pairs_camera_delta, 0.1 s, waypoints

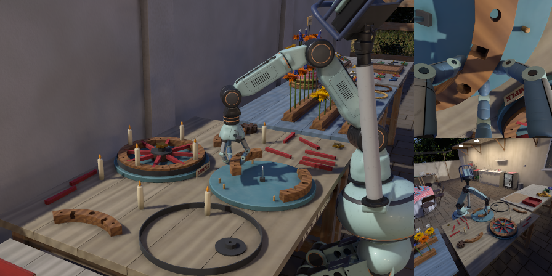R 99 85 1721, 5 95 32, -95 -5 30, 33, tips 0 -33 147, 17 11 144, -17 12 144. Base. Camera 753, 1 -94 -34

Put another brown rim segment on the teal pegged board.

position x=+0 y=+6 z=-7 rotation rx=-0.3 ry=+0.1 rz=-0.1 grip=-14 thumb thumb_x=+0 thumb_y=+21 thumb_z=-8 index index_x=+1 index_y=-13 index_z=-2 middle middle_x=+1 middle_y=-14 middle_z=-3 | base forward=+0 left=+0 turn_left=+0.0
